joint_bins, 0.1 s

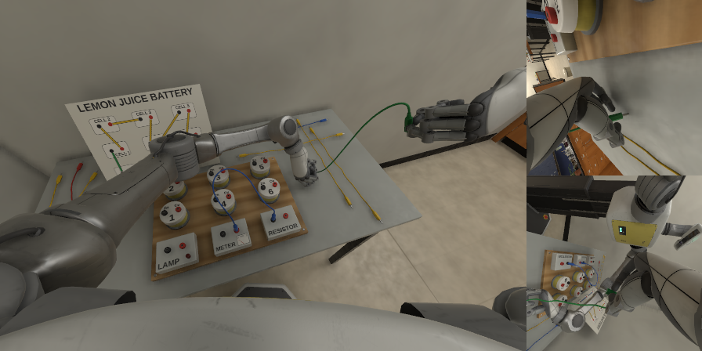R joints 49 107 -59 119 -10 66 13, 436 -272 375, 49 69 -53, -82 58 0, 0, tips 18 40 123, 19 61 124, 7 47 72, -11 45 64. L joints 63 14 -72 57 -71 64 8, 574 -182 24, 24 -76 -60, 89 -8 46, 13, tips 16 -30 122, 18 -72 123, 7 -47 80, -11 -43 71. Torso joints 777. Base. Camera 129 0 616, 59 2 -81, 4 -100 0

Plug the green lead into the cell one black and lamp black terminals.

128 128 128 128 128 128 128 0 128 128 128 128 128 128 128 128 128 128 128 128 128 128 128 128 128 128 128 15 128 127 128 128 129 128 128 128 128 128 128 128 128 128 128 128
